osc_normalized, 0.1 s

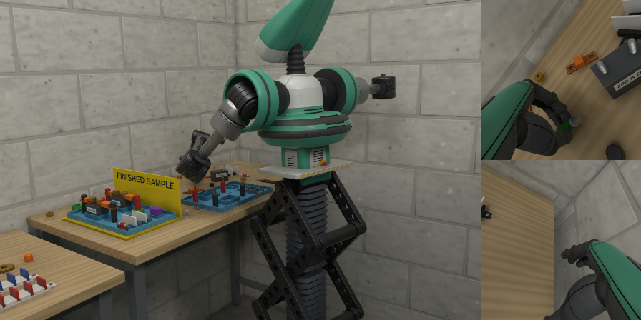R 418 -372 192, 0 0 -100, 98 -17 0, 96, tips 15 -12 123, 21 106 124, 4 106 125, -13 107 122, -28 104 102. L 550 65 34, 0 0 -100, -97 23 0, 8, tips 15 -35 125, 24 -59 125, 7 -58 126, -10 -41 58, -21 -41 52. Base. Camera -1055 1123 502, 76 -62 -20, -63 -77 -3

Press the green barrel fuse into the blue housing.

[0.000, 0.000, 0.000, 0.000, 0.000, 0.000, -1.00, 0.000, 0.000, 0.000, 0.000, 0.000, 0.000, 0.000, 0.000, 0.000, 0.000, 0.000, 0.000, 0.000, 0.000, 0.000, -0.126, -0.043, 0.045, -0.001, -0.001, 0.062, 1.00, 0.000, 0.000, 0.000, 0.000, 0.000, 0.000, 0.002, 0.009, -0.003, 0.000, 0.000, 0.000, 0.000, 0.000, 0.000, 0.000, 0.000, 0.000]
